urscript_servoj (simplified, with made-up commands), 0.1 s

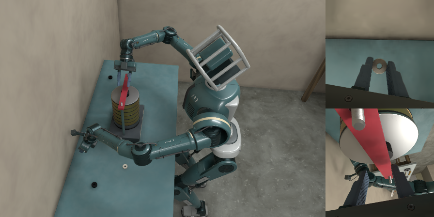R joints 102 47 -87 95 -53 67 -42, 485 -92 315, 3 69 -72, -100 4 0, 41. L joints 82 23 -99 58 77 -53 29, 678 158 58, 43 -9 -90, -21 -98 0, 25. Torso joints 325. Base. Camera 265 1007 1353, 0 -67 -74, -100 -6 5
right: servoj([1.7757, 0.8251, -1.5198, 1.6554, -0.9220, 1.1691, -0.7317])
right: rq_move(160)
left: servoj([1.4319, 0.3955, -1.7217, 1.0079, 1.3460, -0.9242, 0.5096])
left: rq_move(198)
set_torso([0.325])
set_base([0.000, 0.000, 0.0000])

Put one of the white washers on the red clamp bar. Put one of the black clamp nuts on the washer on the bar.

right: servoj([1.7977, 0.8732, -1.5310, 1.6120, -0.9614, 1.1809, -0.6801])
left: servoj([1.5054, 0.4495, -1.7026, 1.1897, 1.3312, -1.0083, 0.5697])
left: rq_move(254)
